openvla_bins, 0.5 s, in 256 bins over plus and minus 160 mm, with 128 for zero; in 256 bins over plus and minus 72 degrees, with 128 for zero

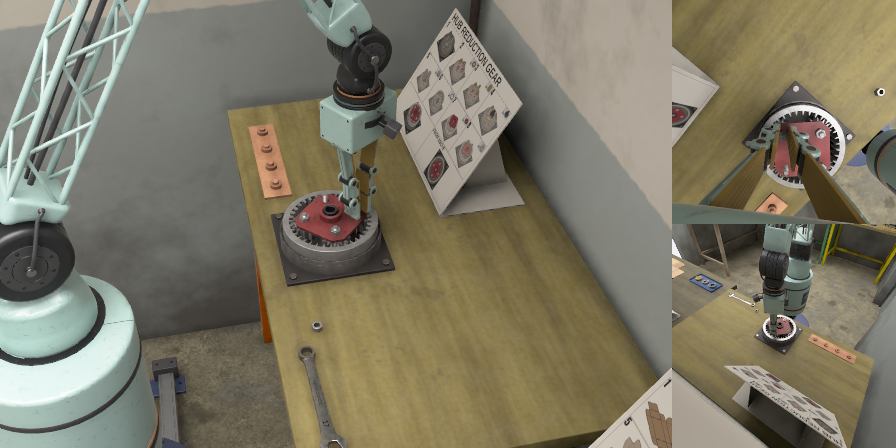R 42 -40 1646, 1 76 65, -71 47 -53, 16. Camera 1938, -1 -76 -65

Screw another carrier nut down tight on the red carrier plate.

127 129 127 128 148 145 13
